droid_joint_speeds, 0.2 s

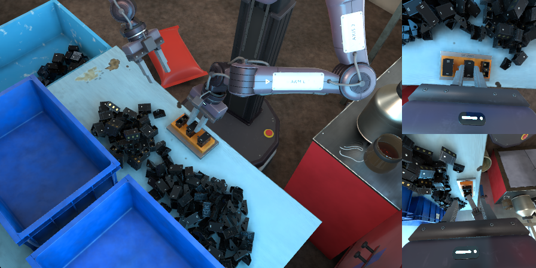R joints 61 62 -87 119 -41 1 53, 393 -71 157, 8 65 -75, -99 12 0, 52. L joints 22 40 -53 112 -56 -57 -70, 416 91 65, 36 -15 -92, -12 -99 11, 22. Torso joints 770. Base. Camera 950 458 1043, -45 -29 -85, -61 79 6

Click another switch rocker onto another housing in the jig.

[0.00, 0.00, 0.00, 0.00, 0.00, 0.00, 0.00, 0.53, 0.09, -0.32, -0.06, -0.16, -0.45, -0.51, 0.22, 1.00, 0.000, 0.000, 0.000, 0.00]
